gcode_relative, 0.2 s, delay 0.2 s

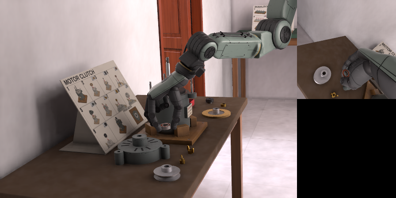R 289 605 144, 0 -1 -100, 83 56 -1, 25, tips 19 32 149, 31 75 151, 8 77 150, -13 52 68. Camera -480 1599 539, 62 -75 -24, -78 -63 -7

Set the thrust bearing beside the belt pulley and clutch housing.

G91 G1 X-11.2 Y17.2 Z-23.3 A0.0 B0.0 C0.0 S10.1
